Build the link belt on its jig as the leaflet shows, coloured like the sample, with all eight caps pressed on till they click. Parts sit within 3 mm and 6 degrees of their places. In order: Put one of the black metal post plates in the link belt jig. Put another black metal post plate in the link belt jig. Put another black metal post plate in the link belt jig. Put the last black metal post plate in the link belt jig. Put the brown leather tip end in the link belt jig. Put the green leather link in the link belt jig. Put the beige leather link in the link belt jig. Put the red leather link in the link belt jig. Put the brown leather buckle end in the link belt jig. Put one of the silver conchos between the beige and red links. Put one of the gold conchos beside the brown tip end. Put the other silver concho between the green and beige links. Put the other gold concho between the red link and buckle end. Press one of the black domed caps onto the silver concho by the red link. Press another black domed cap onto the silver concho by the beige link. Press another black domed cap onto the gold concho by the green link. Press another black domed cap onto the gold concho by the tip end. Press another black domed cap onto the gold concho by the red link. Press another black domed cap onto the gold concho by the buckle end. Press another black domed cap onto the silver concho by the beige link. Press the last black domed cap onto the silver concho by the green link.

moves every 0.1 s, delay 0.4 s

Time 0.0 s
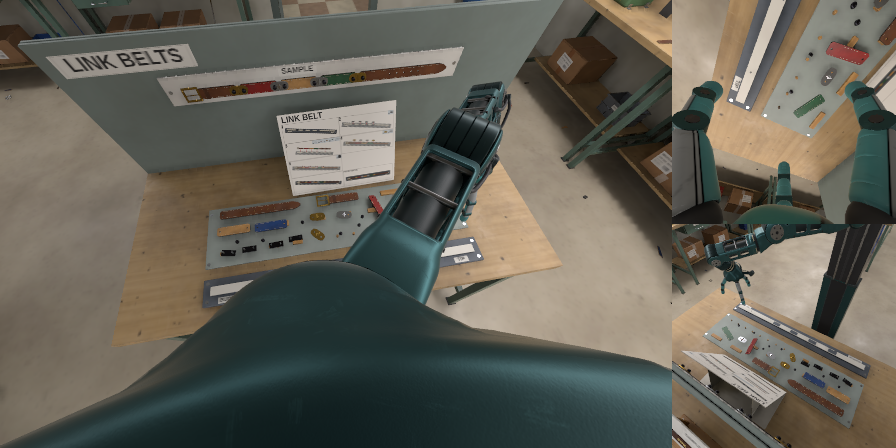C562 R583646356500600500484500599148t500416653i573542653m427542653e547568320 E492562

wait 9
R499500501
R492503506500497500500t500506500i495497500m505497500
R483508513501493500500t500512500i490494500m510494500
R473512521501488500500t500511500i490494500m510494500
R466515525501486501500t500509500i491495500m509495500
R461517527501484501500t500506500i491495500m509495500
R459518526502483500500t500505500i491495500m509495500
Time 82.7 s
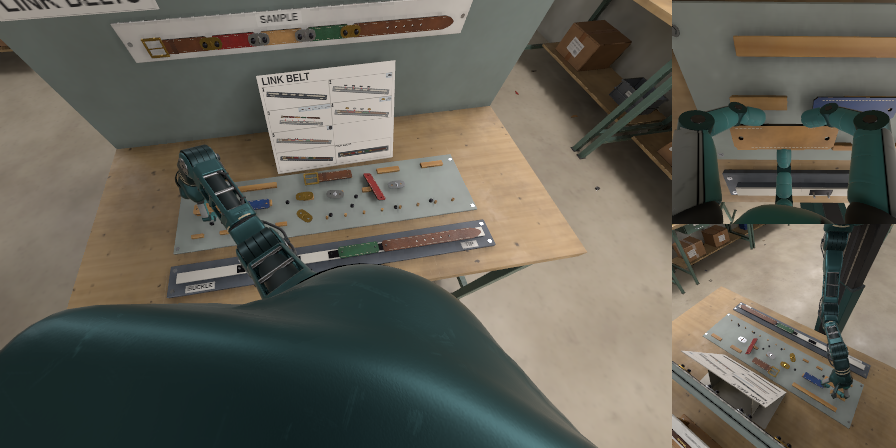C562 R412666352500600501594501467047t500468640i526515638m472516639e468618296 E519562

R553501480
R553501480
R552500480
R552501479
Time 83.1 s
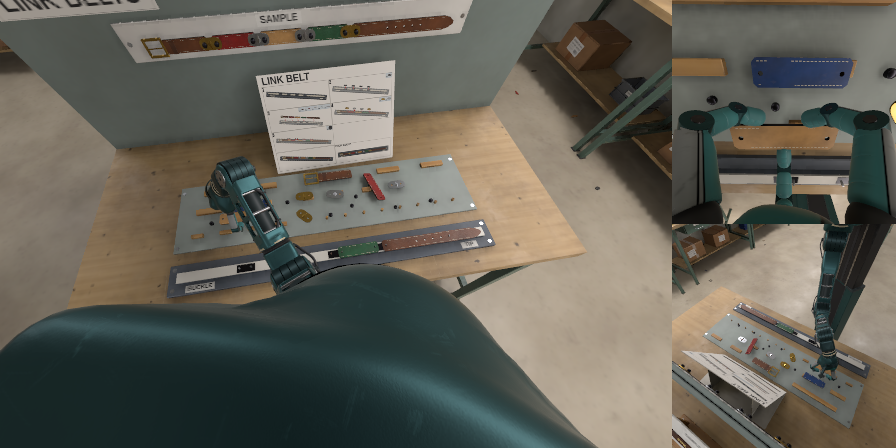C562 R433665344499600501594501467047t500468640i526515638m472516639e482631286 E519562

R553501480
R553501480
R551502481
R544507483
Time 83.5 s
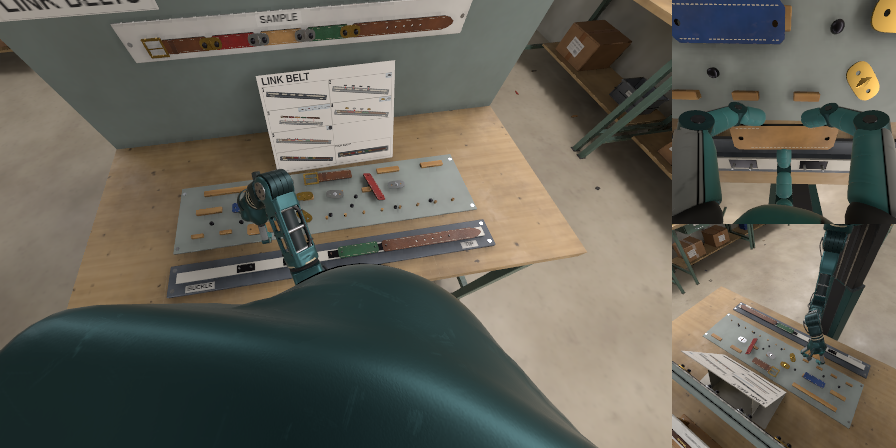C562 R455665335499600501594501467047t500468640i526515638m472516639e494639277 E519562

R534511487
R522511492
R512508496500500500500
R505504499
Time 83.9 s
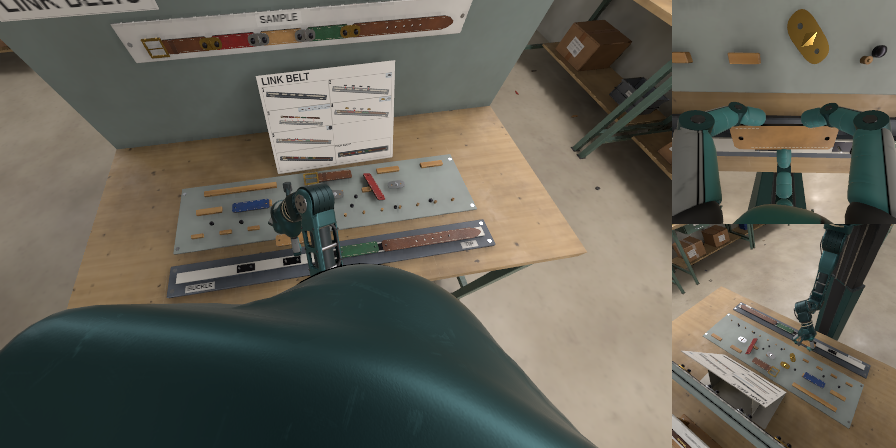C562 R476666327499600501594501467047t500468640i526515638m472516639e503643267 E519562

R502502500
hold
hold
hold
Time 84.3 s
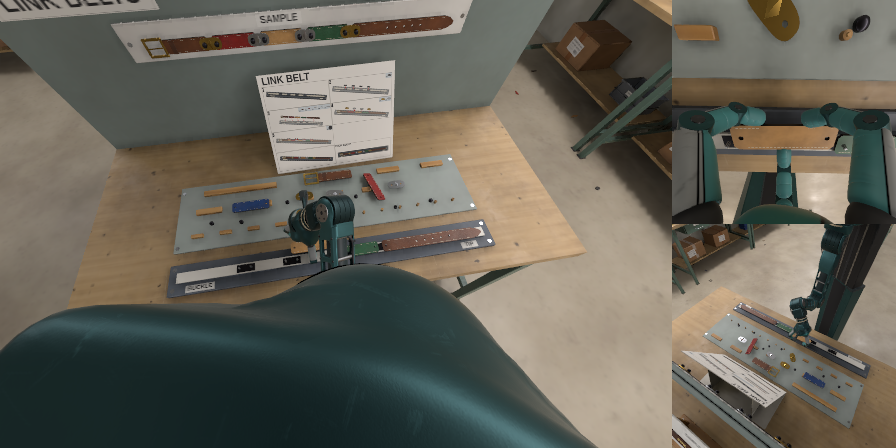C562 R484670324499600501594502467047t500468640i526515638m472516639e506644261 E519562

R500500500
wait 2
R501500494499500499500
R502500488
R502501485499500498500
R502502486
R502502489500500498500
R501502493
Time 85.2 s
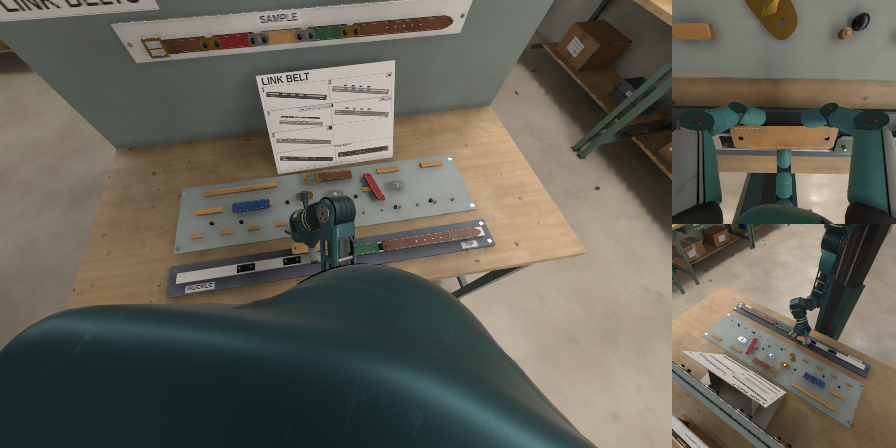C562 R485670324499600500594501467047t500468640i526515638m472516639e506644260 E519562

R500502497
R500503499
R500504500
R500504500
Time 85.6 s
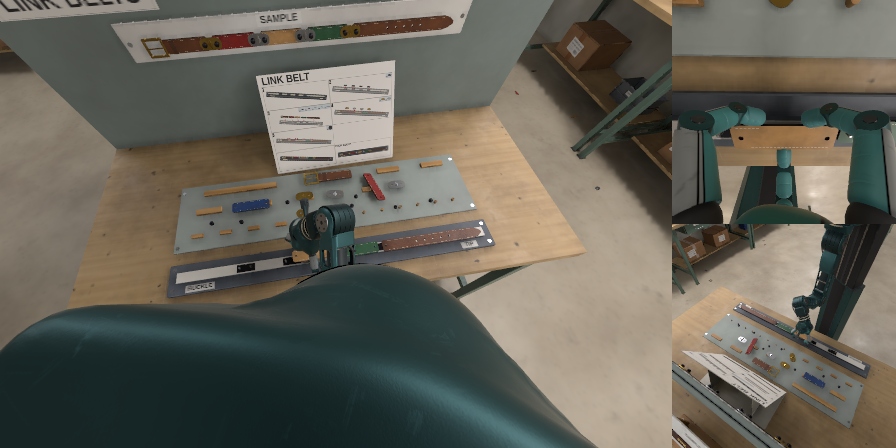C562 R486671318502600500594498467047t500468640i526515638m472516639e506645255 E519562

R500504500
R500504500
R500503500
hold
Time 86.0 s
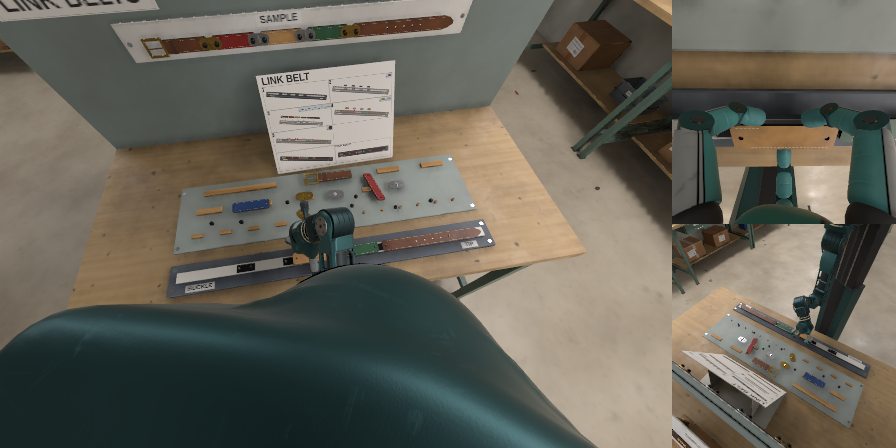C562 R486672317502600500594498467047t500468640i526515638m472516639e507645253 E519562

hold
hold
R500501500
R500503500t500502498
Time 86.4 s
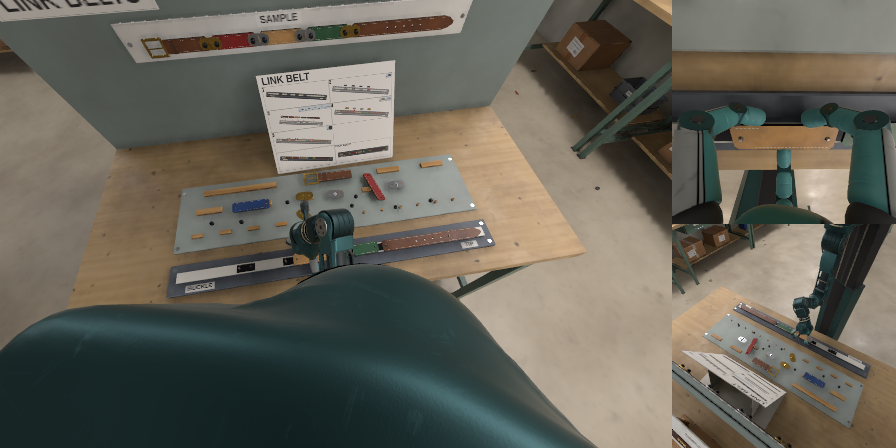C562 R486674317502600499594498467047t500468640i526515638m472516639e507645253 E519562

Rt500499500i500500501m502499500
Rt500497502i503502503m499501502
Rt500495503i505503504m497502503
Ri505503503m497502503
hold
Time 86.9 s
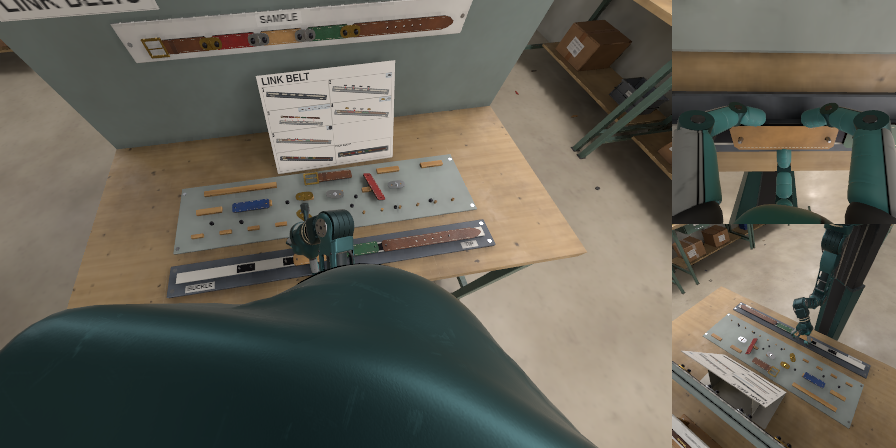C562 R486674317502600499594498467046t500468639i526515638m472516639e507645253 E519562

hold
R500497500
R500493500
R500491500
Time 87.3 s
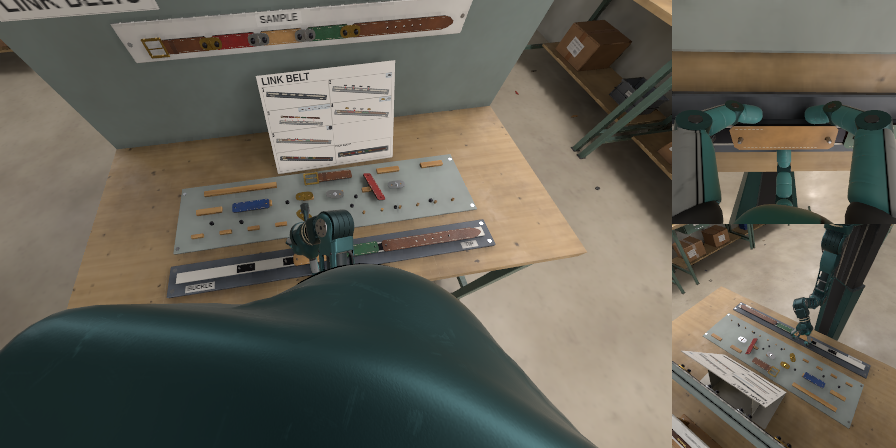C562 R486674317502600500594498467056t500463642i531518642m468518642e507645252 E519562

R500490501500499500500i500500499m500500499
R500486507500494500500
R499482516501489501500
R498486531503484501500t500500499
R496492544505481501500
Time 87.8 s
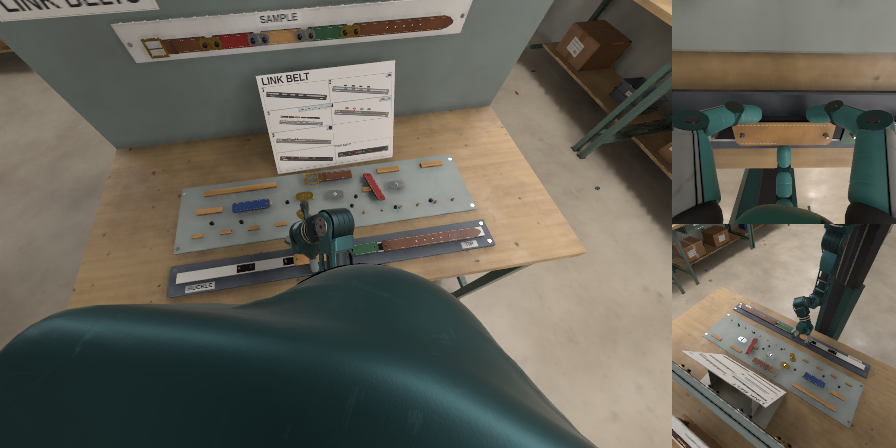C562 R486672317502600500594498467057t500463642i532518642m468518643e506645253 E519562

R494495553508480501500
R493495555509481501500
R494496556510482501500
R495496556510483501500
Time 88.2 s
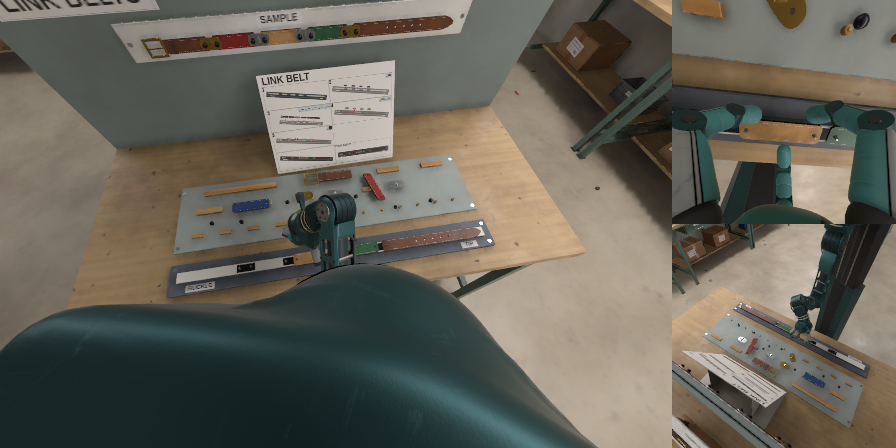C562 R485666324501600502598499481057t500463642i532518641m468518642e506643264 E519562

R496497556511483500500
R496498556512483499500
R498499556512482498500
R500499556513480497500
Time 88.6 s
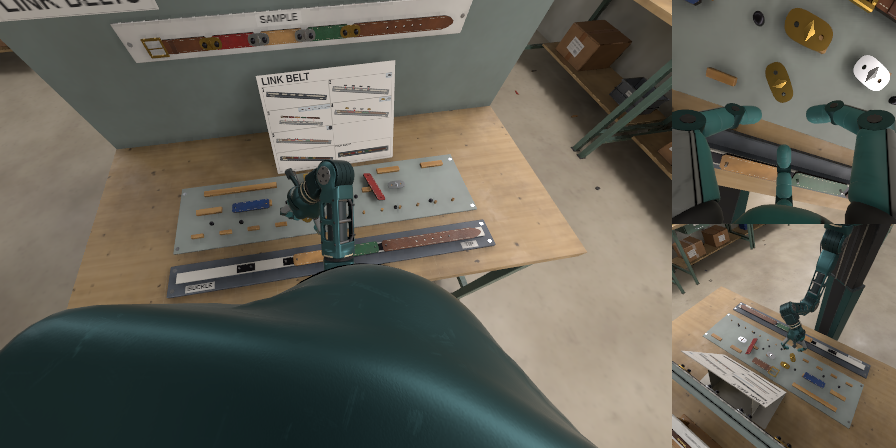C562 R483664346498599513600501508057t500463641i532518641m468518642e505638282 E519562

R504500557514476495500
R509500555514472492500
R517499545512464488500
R525498532511457484500
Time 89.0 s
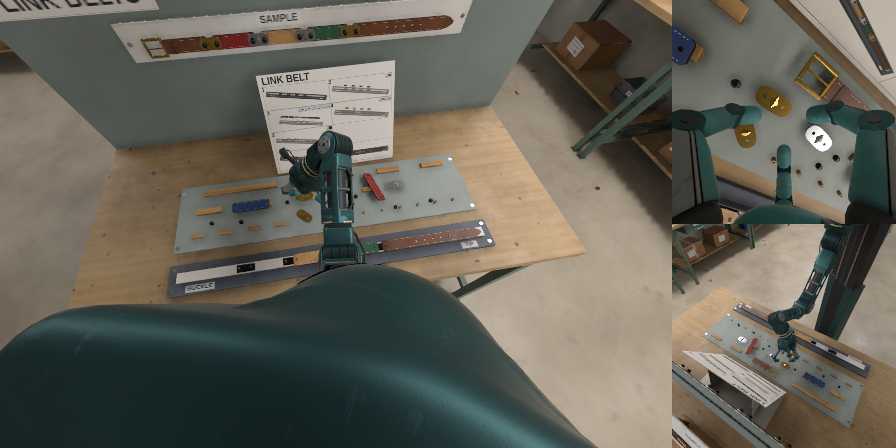C562 R481664370494596527594497533057t500463641i532518641m468518642e504629298 E519562

R530498518508453481500
R531499508506452480500
R532499503506451480500
R533500501506451480500
